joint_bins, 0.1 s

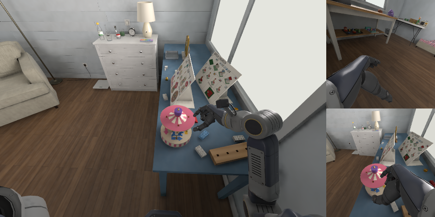R joints 38 29 -36 122 40 -93 44, 459 -120 1053, 7 61 -79, 99 -11 0, 41, tips 15 8 124, 15 85 126, 7 43 74, -10 40 66, -21 39 60. L joints -42 -37 2 67 -28 -84 -134, 45 436 631, 37 67 -64, 87 -49 0, 96, tips 15 12 123, 21 -106 124, 4 -106 125, -13 -107 122, -28 -104 102. Torso joints 607. Base. Head 3 45. Camera 112 -2 1471, 71 4 -71, 5 -100 0

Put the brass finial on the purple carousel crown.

128 128 128 128 128 128 128 108 128 128 128 128 128 128 128 128 128 128 128 128 128 128 128 128 128 128 128 128 128 128 255 128 128 128 128 128 128 128 128 128 128 128 128 128 128 128 128 131 143 123 128 128
